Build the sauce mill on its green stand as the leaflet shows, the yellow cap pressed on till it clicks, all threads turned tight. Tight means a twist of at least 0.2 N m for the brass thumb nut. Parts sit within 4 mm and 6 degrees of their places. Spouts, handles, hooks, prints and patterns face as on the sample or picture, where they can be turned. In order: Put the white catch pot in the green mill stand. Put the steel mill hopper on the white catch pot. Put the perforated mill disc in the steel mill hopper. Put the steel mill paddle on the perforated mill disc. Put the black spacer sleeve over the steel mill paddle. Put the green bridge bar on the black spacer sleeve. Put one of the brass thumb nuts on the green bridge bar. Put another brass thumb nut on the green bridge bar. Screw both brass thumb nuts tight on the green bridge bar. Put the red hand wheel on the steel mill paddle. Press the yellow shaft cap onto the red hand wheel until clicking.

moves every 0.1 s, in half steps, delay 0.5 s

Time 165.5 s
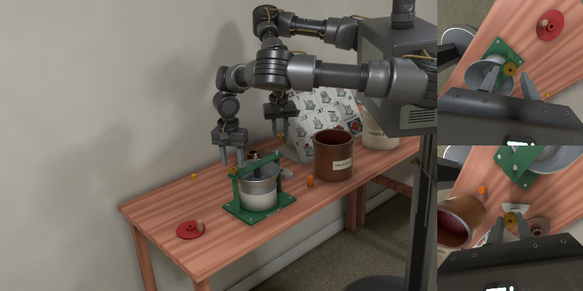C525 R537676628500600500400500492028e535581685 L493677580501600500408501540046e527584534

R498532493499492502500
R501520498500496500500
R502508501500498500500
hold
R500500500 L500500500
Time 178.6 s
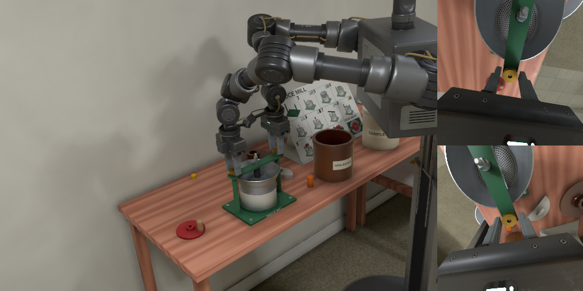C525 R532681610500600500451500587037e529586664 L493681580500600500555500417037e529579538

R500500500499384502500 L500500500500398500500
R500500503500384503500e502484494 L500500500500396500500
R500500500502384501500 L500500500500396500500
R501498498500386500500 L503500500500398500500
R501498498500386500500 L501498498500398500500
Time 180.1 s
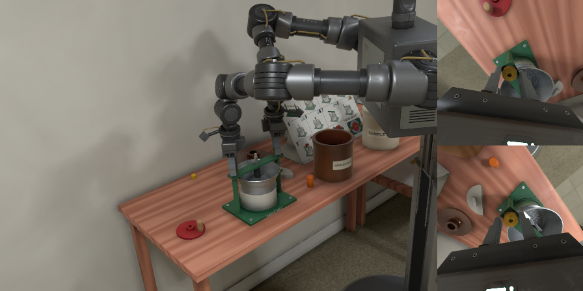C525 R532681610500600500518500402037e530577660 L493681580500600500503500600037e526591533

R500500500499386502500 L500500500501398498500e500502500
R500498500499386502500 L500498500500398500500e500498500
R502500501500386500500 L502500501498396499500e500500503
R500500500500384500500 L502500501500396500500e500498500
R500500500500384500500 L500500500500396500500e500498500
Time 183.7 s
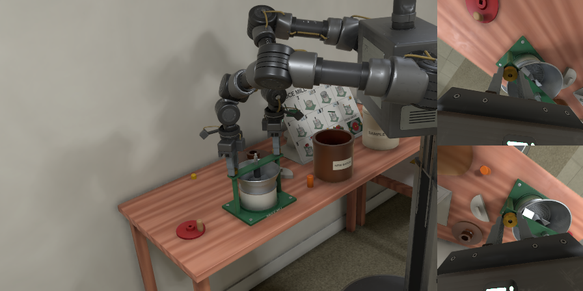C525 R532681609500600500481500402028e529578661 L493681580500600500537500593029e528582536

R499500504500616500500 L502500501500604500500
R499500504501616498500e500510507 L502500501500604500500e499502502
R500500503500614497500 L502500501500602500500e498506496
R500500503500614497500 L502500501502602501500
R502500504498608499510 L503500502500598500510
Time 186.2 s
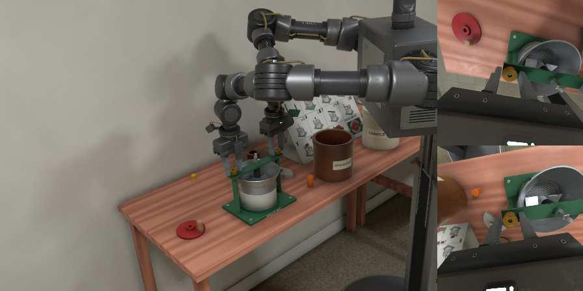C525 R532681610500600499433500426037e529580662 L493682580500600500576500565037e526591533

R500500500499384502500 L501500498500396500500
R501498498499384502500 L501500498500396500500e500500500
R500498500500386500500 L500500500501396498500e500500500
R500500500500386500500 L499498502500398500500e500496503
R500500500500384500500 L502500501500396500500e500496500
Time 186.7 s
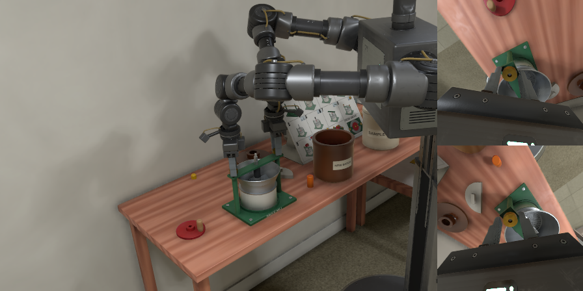C525 R532681610500600499527499404037e530577660 L493682580500600500495500600037e526591533

R500500500499384502500 L500500500500396500500
R500500500499384502500 L501500498500396500500e500500500
R500500500500386500500 L501500498500398500500e500500500
R500500500502386501500 L500498500500398500500e500498500
R500500500500394500500 L502500501501404498500e500500497
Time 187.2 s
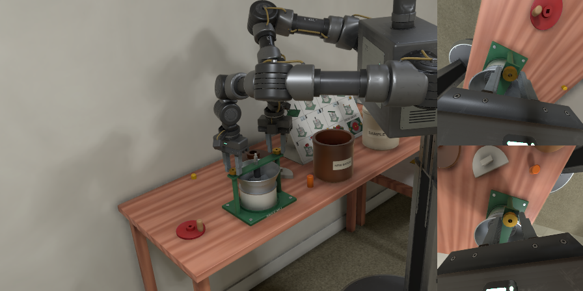C525 R532681610500600500593500462037e530573658 L493682580500600500424500565037e526591533

R500498500500430500500 L500498500500438500500
R500500500500470500500 L500500500500474500500
hold
R500500500500500500485 L500500500500500500486
hold
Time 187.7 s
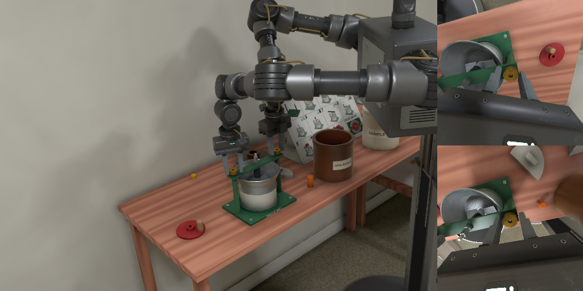C525 R532681610500600500575500566037e531570656 L493682580500600500404500471037e526592533

hold
hold
hold
L503500500500500500493
L503500500500500500504
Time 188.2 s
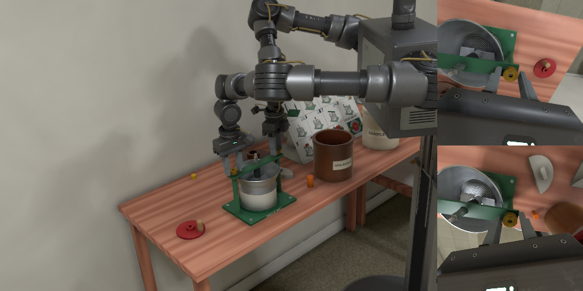C525 R532681610500600500551500586036e531570655 L493682580500600500416500446032e526592533

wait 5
R502500501500546500500 L502500501500540500500
R502500501500590500500e498506506 L502500501500580500500
R502500501500612500500 L502500501500602500500
R500500500500614500500 L502500501500602500500e504472511
R500500500500616500500 L502500501500602500500
R500500500500616500500 L502500501500604500500
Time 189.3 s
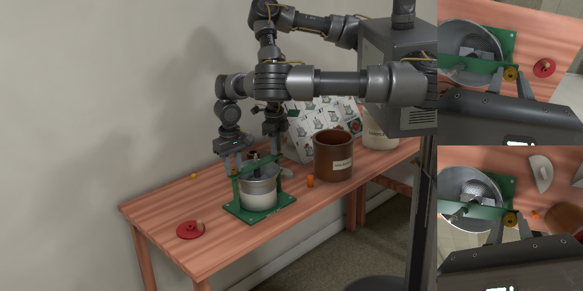C525 R532681610500600500553500585029e531570655 L493682580500600500415500447029e526591533

R500500500500616500500e498512509 L502500501500604500500
R500500500498614499500 L502500501500602500500
R500500500498614499500 L502500501500604500500e502494504
R500500500498614499500 L502500501500604500500e499504502
R498500499498616499500 L502500501500602500500e498506499
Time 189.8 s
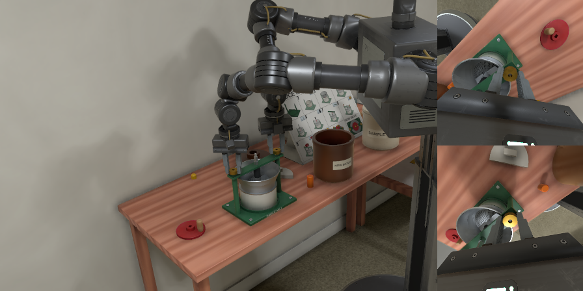C525 R532681610500600500599500514029e530572657 L493682580500600500403500522029e527586535

R498500499498616499500 L502500501500602500500
R498500499498616499500e498510509 L502500501500604500500e502498501
R497500500498616499500 L502500501500604500500e500500500
R499500502498616499500 L502500501500604500500e498506499
R499500502500614500500 L500500503500602500500e500500500
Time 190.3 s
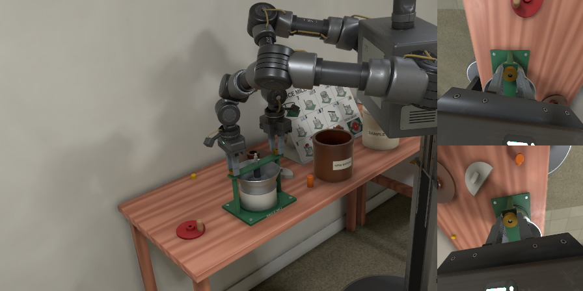C525 R532681610500600500557500418029e530576659 L493682580500600500466500594029e528583536

R499500502500616500500 L500500503500604500500e500500500
R499500502500616500500 L500500503500604500500e500502497
R499500502500616500500 L500500503500604500500
R499500502500616500500 L500500503500604500500e500502500
R499500502500614500500 L500500503500602500500e499502494
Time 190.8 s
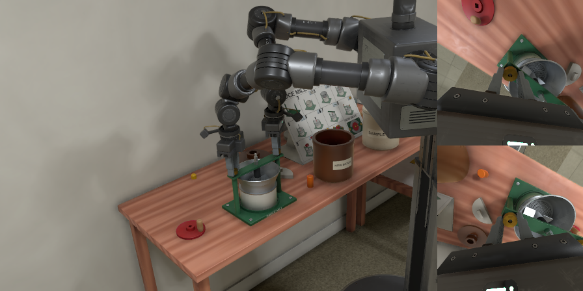C525 R532682609500600500471500404029e529579661 L493682580500600500545500589029e528583536

R500500503500614500500 L500500503500602500500e498508496
R500500503500614500500 L500500503500602500500
R500500503500616500500 L503500502500604500500e500500497
R500500503498616499500 L503500502500604500500
R500500503498608499510e501508506 L503500502500596500510
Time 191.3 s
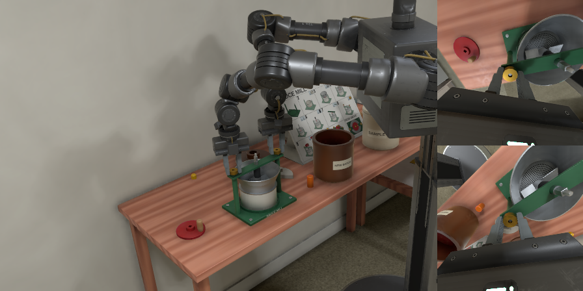C525 R532682609500600500401500484029e529582663 L493682580500600500599500510029e528582537

R500500503498570499508 L503500502500564500508
R502500501498528499500
hold
R501500498500492500500 L498500499500494500500
R501500498500456500500 L497500498500462500500
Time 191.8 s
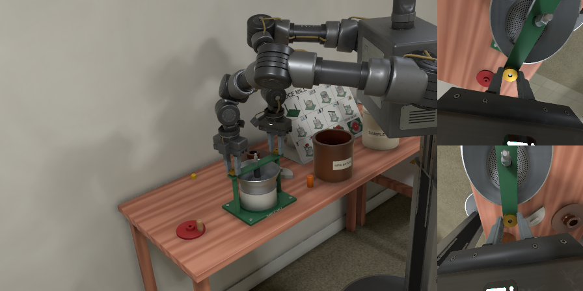C525 R532682609500600500434500575029e529586664 L493682580500600500570500428029e528582537

R501500498500416500500 L498500499502424501500
R500500500500392500500 L500500500502404501500
R500500500500388500500e501484496 L502500501500402500500
R500498500500388500500 L500500500500400500500
R500498500499388502500 L501500498500400500500
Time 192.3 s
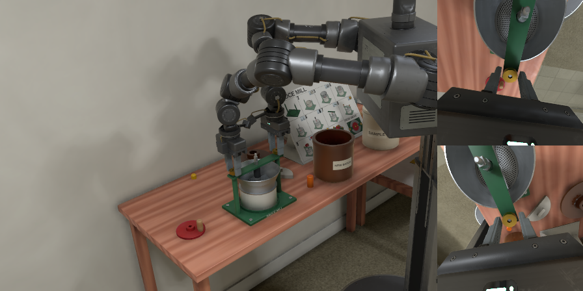C525 R532682610500600499447501585037e529586665 L493682580500600500557500418037e528580538

R500500500500388503500 L501500498500400500500
R502500501500386503500e502484491 L500500500500400500500
R501500498500390500500 L500500500500402500500
R500500500500388500500 L500500500500400500500e498512496
R500500500500388500500 L500500500500402500500
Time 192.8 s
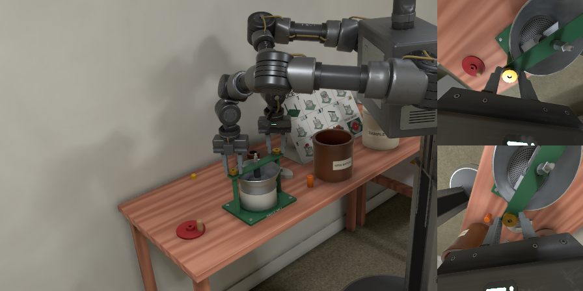C525 R532682610501600499400501509037e529584664 L493682580500600500599500487037e527586535

R500498500500386500500e502484491 L500500500500400500500e500500500
R500500500500388500500 L503500500500400500500e500498500
R500498500499388502500 L500498500500402500500e500494500
R502500501499388502500 L502500501500402500500
R501500498499390502500 L500500500500402500500e500500500
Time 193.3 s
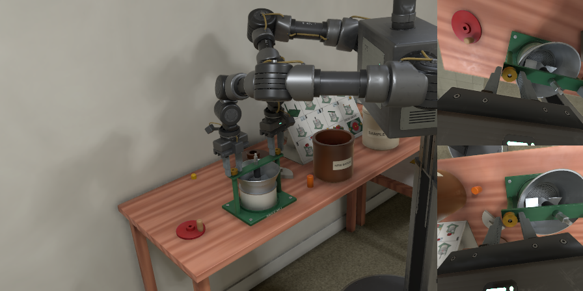C525 R532682610500600499437500422037e529581662 L493682580500600500573500568037e526592533

R500500500500388500500 L500500500500400500500e500494500
R500500500500388500500 L498498499500400500500e500496500
R500498500500388500500 L503500500500400500500e500502500
R500498500499388502500 L501500498500400500500e500502497
R500500500499388502500 L500500500500400500500e500500500
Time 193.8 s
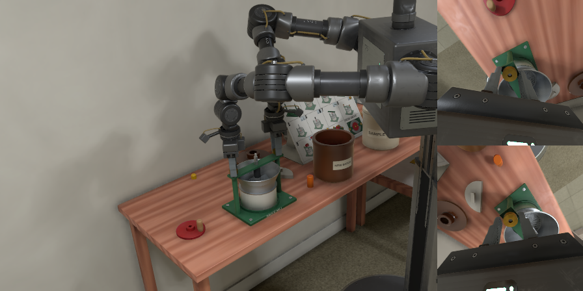C525 R532682610500600499530499405037e529577661 L493682580500600500496500600037e526592533

R500500500499386502500 L500498500500400500500e500498500
R500500500500388500500 L502498501500400500500e500498500
R502500501502396501500 L500500500500408500500e500496500
R501500498500432500500 L500500500500440500500
R500498500500472500500 L500500500500476500500
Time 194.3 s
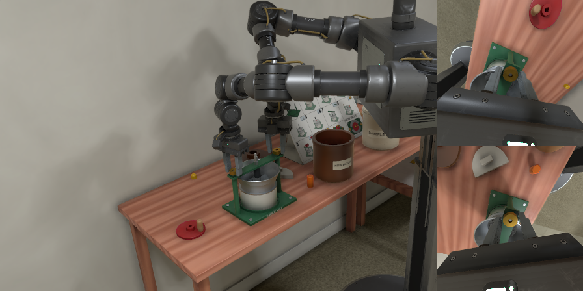C525 R532682610500600499596500472037e530574659 L493682580500600500421500561037e526592533

R500500500
R499500502500500500486 L500500500500500500486
R500500500
hold
hold
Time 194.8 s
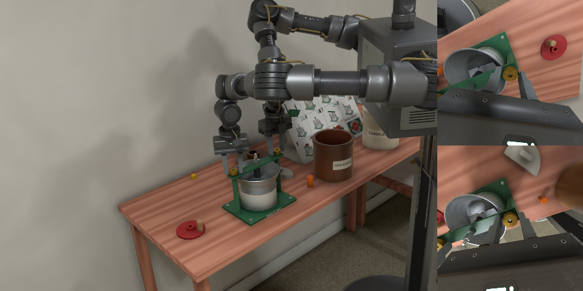C525 R532682610500600500588500547037e531571656 L493682580500600500400500497037e526591533

hold
R501500498500500500493
R501500498500500500504 L503500500501500498493
L503500500501500498504
hold
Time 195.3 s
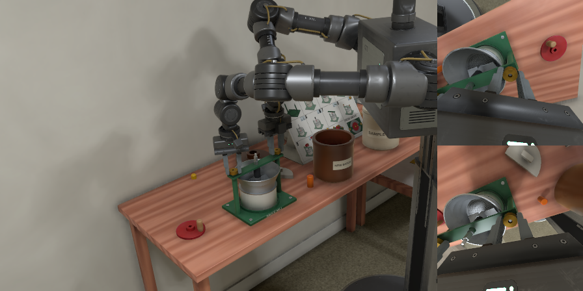C525 R532682610500600499587500549029e531571657 L493682580499600500400499495029e526592533

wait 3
R500500500500544500500 L502500501500538500500
R500500500500588500500e498506506 L502500501500578500500e504476508
R500500500500610500500 L502500501500598500500
R500500500500612500500 L502500501500600500500
R500500500500614500500 L502500501500600500500
R500500500500614500500e498510506 L502500501500602500500
R498500499500612500500 L500500500500600500500
R498500499498612499500 L500500500500598500500e504484508
R498500499498612499500 L500500500500598500500e501498506
